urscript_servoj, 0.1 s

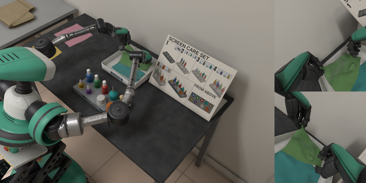R joints 118 45 -79 75 81 -60 25, 759 -212 71, 10 19 -98, 98 15 13, 26, tips 15 27 124, 21 67 125, 4 67 125, -13 68 122, -28 70 109. L joints 126 -2 -84 35 78 -56 26, 806 -65 118, 17 -15 -97, -94 27 -21, 0, tips 15 -43 123, 21 -56 125, 4 -53 124, -13 -50 122, -27 -53 109. Torso joints 61. Base. Camera -159 -912 1124, 52 41 -75, 62 -78 1
servoj([2.0534, 0.7938, -1.3733, 1.3046, 1.4132, -1.0428, 0.4296]) # right
rq_move(187) # right
set_thumb([0.015, 0.027, 0.124]) # right
set_index([0.021, 0.067, 0.125]) # right
set_middle([0.004, 0.067, 0.125]) # right
set_ring([-0.013, 0.068, 0.122]) # right
set_little([-0.028, 0.070, 0.109]) # right
servoj([2.1976, -0.0408, -1.4670, 0.6024, 1.3613, -0.9688, 0.4558]) # left
rq_move(255) # left
set_thumb([0.015, -0.043, 0.123]) # left
set_index([0.021, -0.056, 0.125]) # left
set_middle([0.004, -0.053, 0.124]) # left
set_ring([-0.013, -0.050, 0.122]) # left
set_little([-0.027, -0.053, 0.109]) # left
set_torso([0.061])
set_base([0.000, 0.000, 0.0000])

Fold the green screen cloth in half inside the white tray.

servoj([2.0441, 0.8308, -1.3654, 1.3510, 1.4107, -1.0334, 0.4661]) # right
rq_move(177) # right
set_thumb([0.015, 0.025, 0.124]) # right
set_index([0.021, 0.068, 0.125]) # right
set_middle([0.004, 0.068, 0.125]) # right
set_ring([-0.013, 0.069, 0.122]) # right
set_little([-0.028, 0.072, 0.109]) # right
servoj([2.2140, -0.0542, -1.4604, 0.5768, 1.3541, -0.9715, 0.4481]) # left
set_thumb([0.016, -0.049, 0.121]) # left
set_index([0.021, -0.050, 0.123]) # left
set_middle([0.004, -0.052, 0.124]) # left
